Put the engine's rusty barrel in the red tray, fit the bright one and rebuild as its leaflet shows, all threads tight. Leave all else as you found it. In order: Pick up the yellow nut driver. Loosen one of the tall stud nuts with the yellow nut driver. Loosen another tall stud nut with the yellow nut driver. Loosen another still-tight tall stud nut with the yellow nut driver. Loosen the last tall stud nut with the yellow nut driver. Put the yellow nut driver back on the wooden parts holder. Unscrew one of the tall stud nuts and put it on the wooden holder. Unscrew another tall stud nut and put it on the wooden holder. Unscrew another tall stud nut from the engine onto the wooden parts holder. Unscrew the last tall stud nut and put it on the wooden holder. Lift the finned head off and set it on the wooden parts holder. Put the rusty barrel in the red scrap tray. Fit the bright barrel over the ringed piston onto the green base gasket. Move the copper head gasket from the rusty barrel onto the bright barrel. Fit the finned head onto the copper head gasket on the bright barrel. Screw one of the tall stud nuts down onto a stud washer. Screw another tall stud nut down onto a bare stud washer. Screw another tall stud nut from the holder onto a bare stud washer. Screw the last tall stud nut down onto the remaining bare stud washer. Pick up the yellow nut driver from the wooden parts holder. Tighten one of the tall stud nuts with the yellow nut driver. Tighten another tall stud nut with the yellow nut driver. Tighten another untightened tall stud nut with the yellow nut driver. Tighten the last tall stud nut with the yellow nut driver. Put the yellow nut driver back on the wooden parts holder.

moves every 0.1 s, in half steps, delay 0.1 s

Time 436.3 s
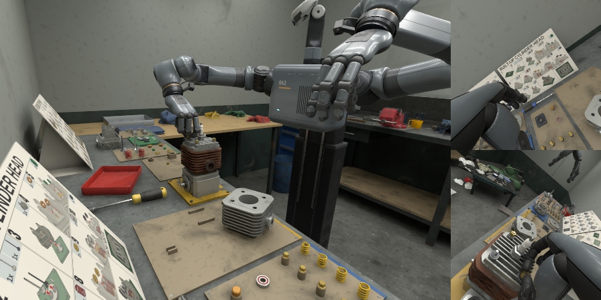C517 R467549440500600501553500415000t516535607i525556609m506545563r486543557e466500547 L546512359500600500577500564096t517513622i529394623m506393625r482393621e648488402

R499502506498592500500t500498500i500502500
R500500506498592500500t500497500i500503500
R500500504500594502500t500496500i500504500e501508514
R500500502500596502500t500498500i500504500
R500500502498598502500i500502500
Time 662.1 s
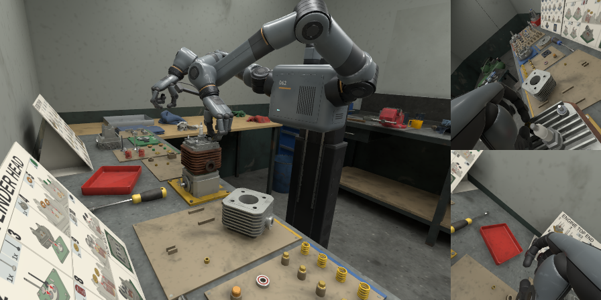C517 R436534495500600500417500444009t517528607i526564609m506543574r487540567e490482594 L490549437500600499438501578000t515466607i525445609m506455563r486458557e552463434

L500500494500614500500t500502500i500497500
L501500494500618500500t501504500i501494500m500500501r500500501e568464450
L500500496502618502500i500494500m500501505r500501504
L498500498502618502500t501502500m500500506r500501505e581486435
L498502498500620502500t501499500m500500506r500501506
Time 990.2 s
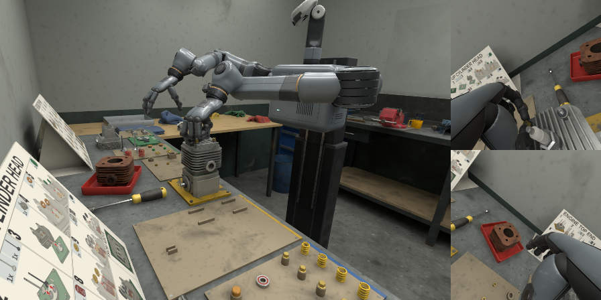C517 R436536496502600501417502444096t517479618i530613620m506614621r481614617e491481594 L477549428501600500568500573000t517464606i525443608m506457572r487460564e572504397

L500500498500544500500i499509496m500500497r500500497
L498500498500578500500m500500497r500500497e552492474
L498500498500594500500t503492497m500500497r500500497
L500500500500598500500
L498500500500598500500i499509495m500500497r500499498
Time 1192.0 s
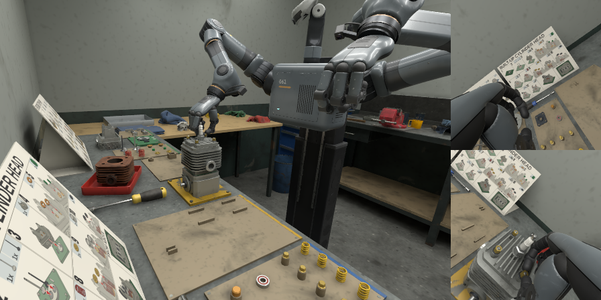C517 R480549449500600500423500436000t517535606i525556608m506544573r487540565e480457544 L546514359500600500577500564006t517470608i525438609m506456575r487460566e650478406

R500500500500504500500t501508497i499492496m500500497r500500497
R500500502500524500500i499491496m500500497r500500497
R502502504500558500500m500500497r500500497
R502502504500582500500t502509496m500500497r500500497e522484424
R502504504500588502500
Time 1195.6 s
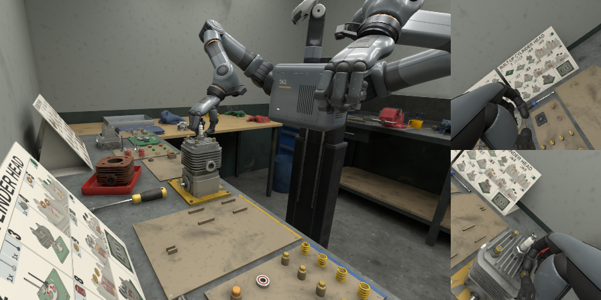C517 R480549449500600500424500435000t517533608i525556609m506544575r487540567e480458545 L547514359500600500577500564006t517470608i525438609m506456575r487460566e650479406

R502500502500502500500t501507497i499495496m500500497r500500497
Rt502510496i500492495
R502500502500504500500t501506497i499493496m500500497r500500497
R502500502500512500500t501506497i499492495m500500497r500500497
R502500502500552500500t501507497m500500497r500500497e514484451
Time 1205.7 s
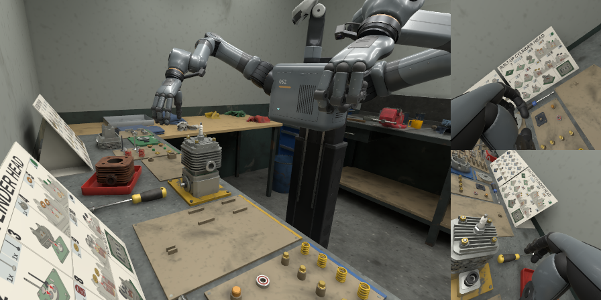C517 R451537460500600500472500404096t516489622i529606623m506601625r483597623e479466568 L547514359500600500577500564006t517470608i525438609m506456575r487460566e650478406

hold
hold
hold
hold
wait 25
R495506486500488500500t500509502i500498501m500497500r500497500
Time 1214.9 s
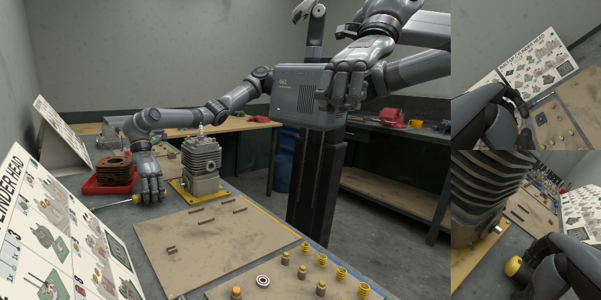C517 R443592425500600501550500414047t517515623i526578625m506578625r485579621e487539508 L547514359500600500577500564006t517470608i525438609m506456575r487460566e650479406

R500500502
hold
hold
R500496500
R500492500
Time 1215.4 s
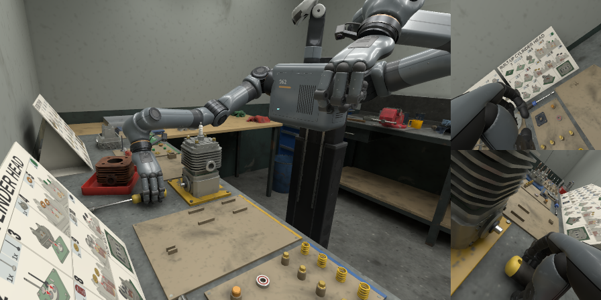C517 R443592425500600501550500414047t517515623i526579625m506578625r485579621e487539508 L547514359500600500577500564006t517470608i525438609m506456575r487460566e650478406

R500492500
hold
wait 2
Rt500505500i500495500m500495500r500495500
hold
Ri500495500m500495500r500495500
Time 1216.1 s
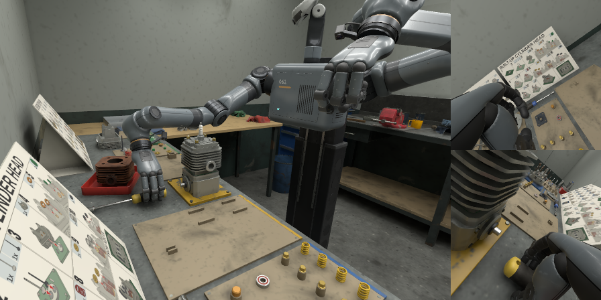C517 R443591425500600501550501414045t517516623i526577625m506577625r485578621e487539508 L546514359500600500577500564006t517470608i525438609m506456575r487460566e650478406

Rt500504500i499494500m500495500r501494500
Ri499494500m500495500r500494500
Rt500504500i499494500m500495500r501494500
Rt500504500i499494500m500495500r501494500
Rt500499500i500499500m500495500r501494500
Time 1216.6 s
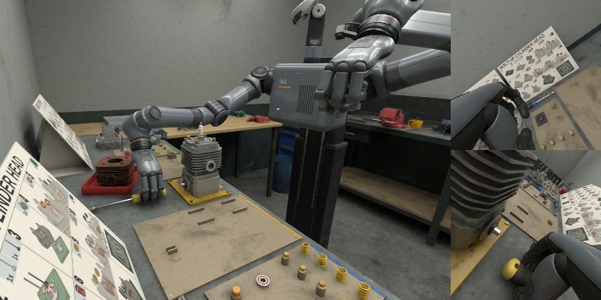C517 R443591425500600501550500414030t517522624i525568625m506569625r486567621e487539508 L547514359500600500577500564006t517470608i525438609m506456575r487460566e650478406

Rt501516496i499490497m500496498
Rt504535488i498481493m500492496r500495498
Rt506547478i498474489m500488494r501492497
hold
Rt506546478i498473489m500486495r501493498
hold
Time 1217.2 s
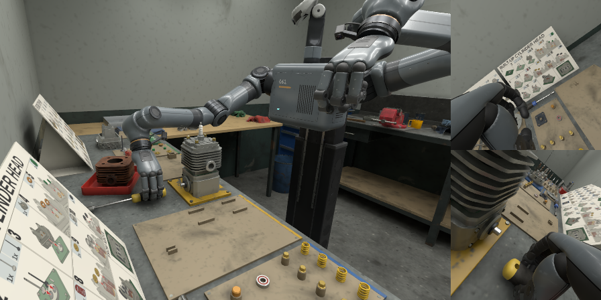C517 R443591425500600501550501414025t517525623i525566625m506566624r486565621e487539508 L546514359500600500577500564006t517470608i525438609m506456575r487460566e650478406

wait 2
R500480500
R500458500498502500500
R502430498498504498500
R505406492497508492500
R509372469494522478500r501491497
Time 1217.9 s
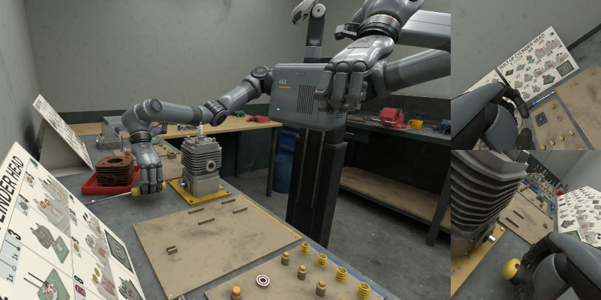C517 R443580424502600500548499412025t517525623i525566625m506567625r486565622e485538509 L546514359500600500577500564006t517470608i525438609m506456575r487460566e650479406

R514352451489538463500
R522346448486546455500
R527356462486550451500
R530370479484552449500
R534382493484552449500
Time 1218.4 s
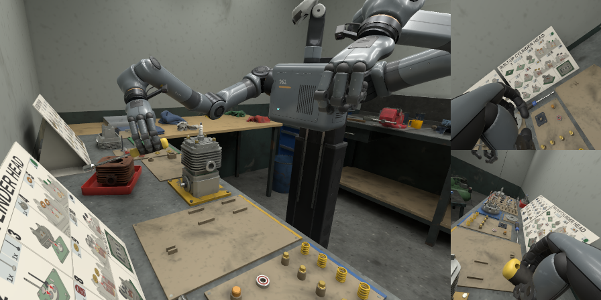C517 R449541412535592481507478403025t517525623i525566625m506566625r486564622e485533506 L547515359500600500577500564006t517470608i525438609m506456575r487460566e650479406

R529392508484552449500e518552521
R524400518484554449500e513552531
R516408527484552447500e517548531
R509414535484552447500e509540535
R502422544484552447500e513538531
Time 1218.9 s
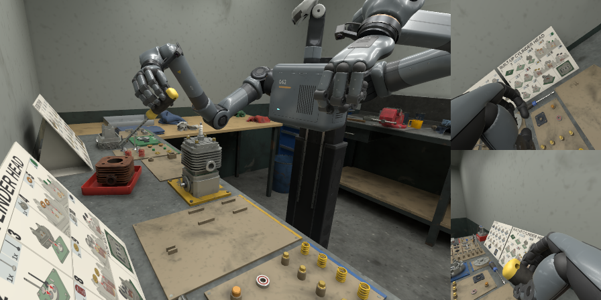C517 R456514414554567449454473416025t517525623i525566625m506566625r486564622e488544512 L546514359500600500577500564006t517470608i525438609m506456575r487460566e650478406

R494428553484550447500e512534529
R489436563484550449500e512532529
R490448567486550451500e516530523
R495466559488544455500e514528525
R504486544489536461500e514526525
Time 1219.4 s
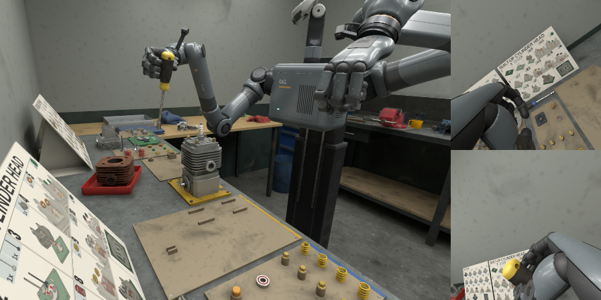C517 R453493430541529414410499456025t517525623i525566625m506566625r486564621e493555521 L546514359500600500577500564006t517470608i525438609m506456575r487460566e650478406

R512506525491530469500e518528525
R519520510494526474500e522526522
R520522502494520480500e523522512
R518516500497512486500
R510510499499506492500
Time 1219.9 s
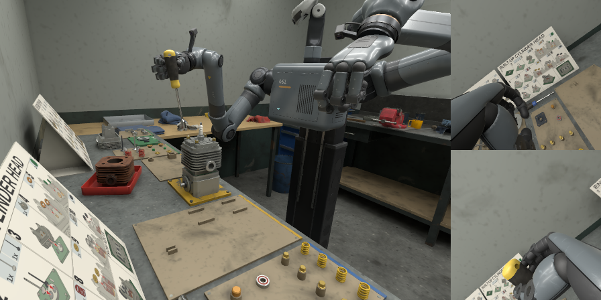C517 R457495435524513404404519479025t517525623i525566625m506566625r486564621e498562525 L546515359500600500577500564006t517470608i525438609m506456575r487460566e650479406

R504504498500502498500
R500500500
hold
R498500502
R497506506
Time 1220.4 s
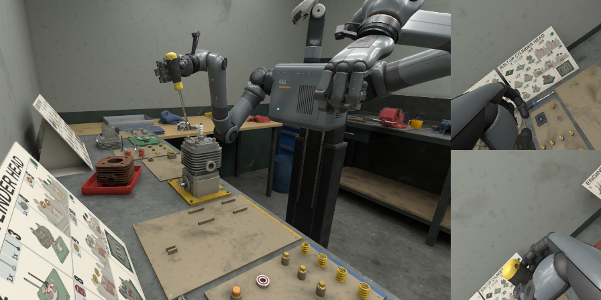C517 R457496435522513403404521481025t517525623i525566625m506566625r486564621e499562525 L546514359500600500577500564006t517470608i525438609m506456575r487460566e650479406

R493514511
R495516508
R496514504
R498510502
hold
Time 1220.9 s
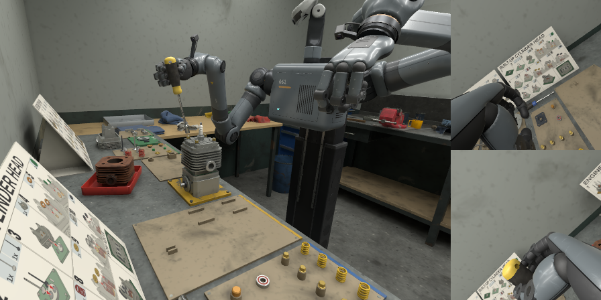C517 R456500436522513403404521481025t517525623i525566625m506566625r486564621e501564528 L546514359500600500577500564006t517470608i525438609m506456575r487460566e650478406

hold
hold
R502500500
R502506500
R502508500
R502508500
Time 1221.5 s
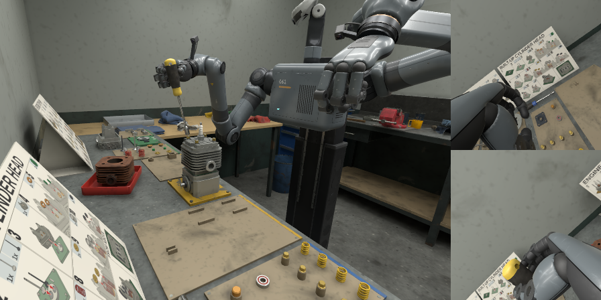C517 R456501436522513403404521481025t517525623i525566625m506566625r486564621e501564528 L546514359500600500577500564006t517470608i525438609m506456575r487460566e650478406

R500506500
hold
R498502500500494498500
R498502500496478496500
R498504500494468495500
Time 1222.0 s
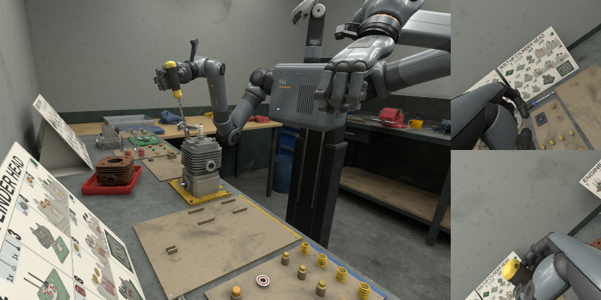C517 R456502436524512404405522479025t517525623i525566625m506566625r486564621e502565529 L547514359500600500577500564006t517470608i525438609m506456575r487460566e650478406

R496504502494464495500
R496504500494464495500
R498502500494464495500
R506498505494472499500
R517494515491486509500
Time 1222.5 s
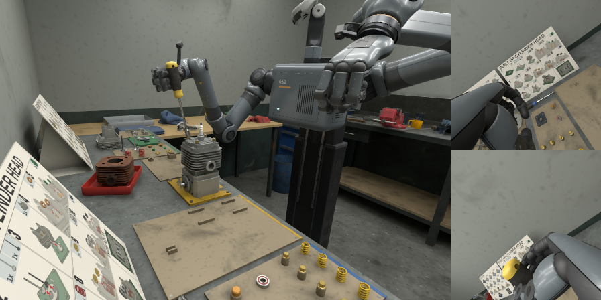C517 R457502437556504417419523446025t516524623i525566625m506566625r486565622e497562530 L546515359500600500577500564006t517470608i525438609m506456575r487460566e650479406

R526496520487496515500
R530496522487500517500t508546478
R528496522487500517500
R526498520487498515500
R519500514489498511500
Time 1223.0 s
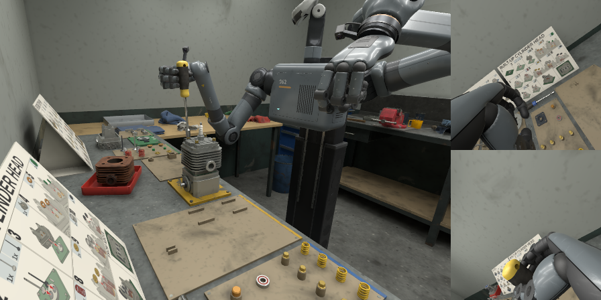C517 R464501442558503419419504442025t516524623i525566625m506566625r486565622e503567535 L547514359500600500577500564006t517470608i525438609m506456575r487460566e650479406

R511500507495500506500
R502500502
R500500500
hold
hold
R502500502502512498500e503504516
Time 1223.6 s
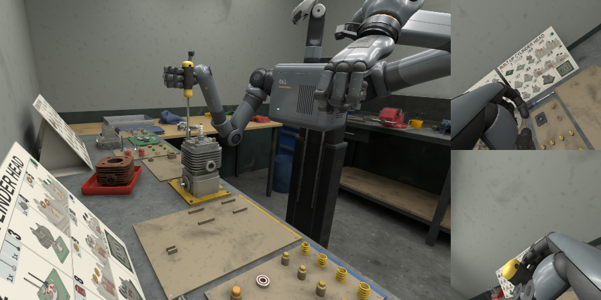C517 R465501443558503419419499442025t517524623i525566625m506566624r486564621e505568536 L546514359500600500577500564006t517470608i525438609m506456575r487460566e650479406

R504502504502524498500e510510527
R506500503500530500500
R506500503500530500500
R506500501500530498500e526514504
R506500501500530498500e517510513
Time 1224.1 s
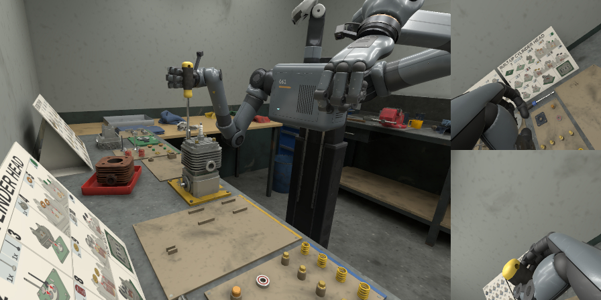C517 R466502443538503408408500462025t517524623i525566625m506566625r486564621e510572539 L547514359500600500577500564006t517470608i525438609m506456575r487460566e650479406

R504502504500530500500e515508511
R504502504500530500500e516508505
R504502502500530498500e514506499
R506502500500530498500e514504495
R504502500500530498500e509504493
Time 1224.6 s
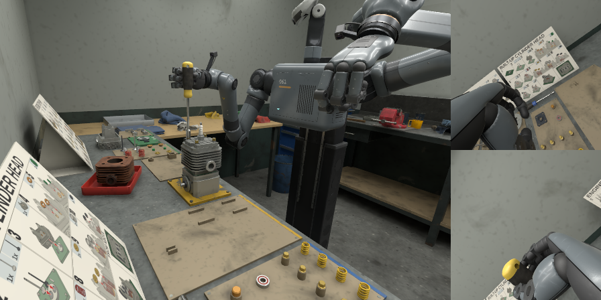C517 R466502444512503401401499488025t517524623i525566625m506566625r486564621e514573540 L547514359500600500577500564006t517470608i525438609m506456575r487460566e650478406

R504502500500530500500e505502492
R504502500502530500500e499500490
R504502500502532498500e493496489
R504502500500532498500e489494487
R504502498500530498500e485492485
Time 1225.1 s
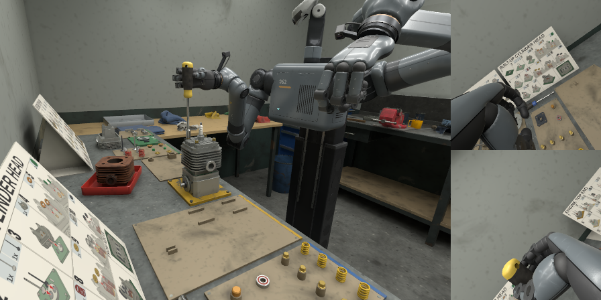C517 R467502444484503401401499516025t517525623i525566625m506567625r486565622e513573538 L547514359500600500577500564006t517470608i525438609m506456575r487460566e650478406

R502502498500522498500e485492487
R500502500500516498500
R500502500500512498500e491496491
R502502498502510500500
R500502498502512500500e487494493
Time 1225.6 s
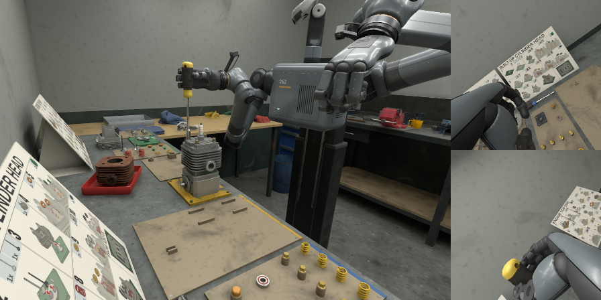C517 R467502443469502405405499531025t517525623i525566625m506567625r486565622e510571536 L547514359500600500577500564006t517470608i525438609m506456575r487460566e650478406

R500502500500514498500
R502502500500520498500e494494476
R504502498500526498500e486488471
R502502496500522498500
R500502498502516498500e487490483
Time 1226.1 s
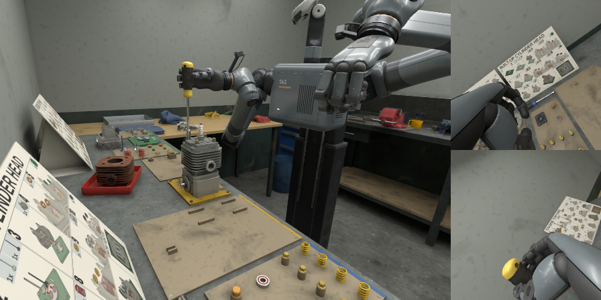C517 R468502443456502410410499544025t517525623i525567625m506567625r486565622e507569532 L547514359500600500577500564006t517470608i525438609m506456575r487460566e650479406

R500502500500512498500
R500502500500512498500t507544479r500490496
R500502498500512498500
R502502498500512498500
hold
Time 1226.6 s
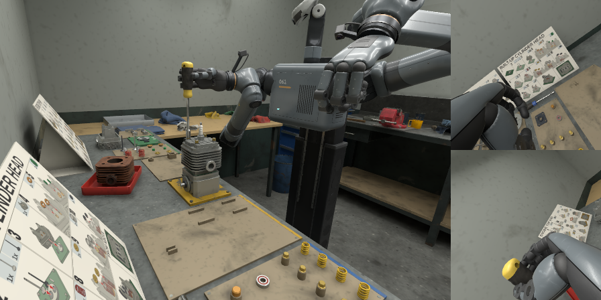C517 R468502443446502416416499554025t517525623i525567625m506567625r486565621e506567527 L547514359500600500577500564006t517470608i525438609m506456575r487460566e650479406

hold
hold
R498502500500510498500e487490491
R500502498500514498500
hold
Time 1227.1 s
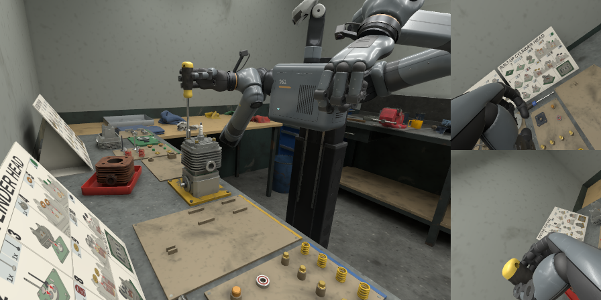C517 R468502443442502419419499558025t517525623i525567625m506567625r486565621e504565526 L547514359500600500577500564006t517470608i525438609m506456575r487460566e650478406

Re496496496
R498502502502494498500
R496502502502484498500
R496502502500480498500
R496502502500480500500
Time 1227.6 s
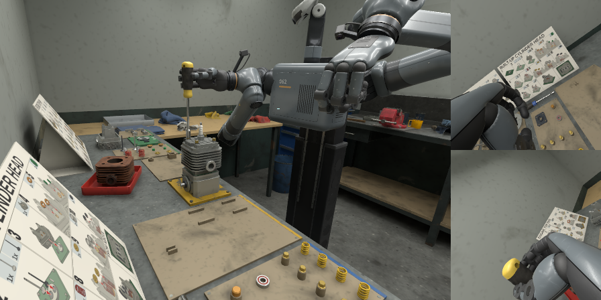C517 R468502443447503415415499553025t517525623i525567625m506567625r486565621e503566530 L547514359500600500577500564006t517470608i525438609m506456575r487460566e650478406

R498498500500488500500
R500490500
R502484500
R502484502
R502488502
